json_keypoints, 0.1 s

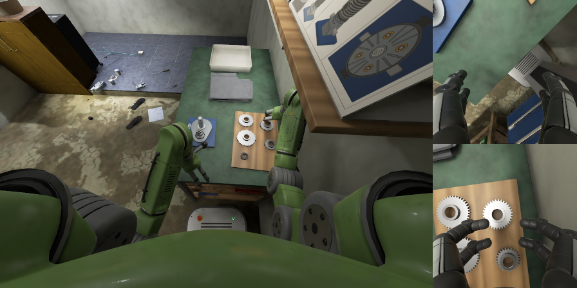R 587 -313 94, 33 -6 -94, -22 -98 -1, 46, tips 18 -31 131, 18 31 131, -18 31 131, -18 -31 131. L 307 98 116, -1 -6 -100, -78 -62 5, 126, tips 18 74 147, 18 -74 147, -18 -74 147, -18 74 147. Base. Camera 99 0 710, 49 0 -87, 1 -100 0
{"right": {"points": [546.8, -305.7, 206.7, 594.0, -281.3, 94.2, 579.8, -345.4, 93.5], "thumb": [18.4, -30.9, 130.6], "index": [18.4, 30.6, 130.6], "middle": [-18.4, 30.6, 130.6], "ring": [-18.4, -30.7, 130.6]}, "left": {"points": [307.8, 105.9, 235.6, 250.0, 52.4, 119.3, 363.8, 143.7, 112.5], "thumb": [18.4, 74.0, 146.6], "index": [18.4, -74.1, 146.5], "middle": [-18.4, -74.1, 146.5], "ring": [-18.4, 74.1, 146.5]}, "base": [0.0, 0.0, 0.000]}

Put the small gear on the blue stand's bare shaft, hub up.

{"right": {"points": [557.3, -306.9, 204.2, 602.9, -282.3, 91.0, 588.7, -347.1, 90.6], "thumb": [18.4, -30.9, 130.4], "index": [18.4, 30.6, 131.0], "middle": [-18.4, 30.6, 131.0], "ring": [-18.4, -30.6, 131.0]}, "left": {"points": [307.4, 106.1, 235.6, 249.7, 52.6, 119.2, 363.5, 143.9, 112.5]}}
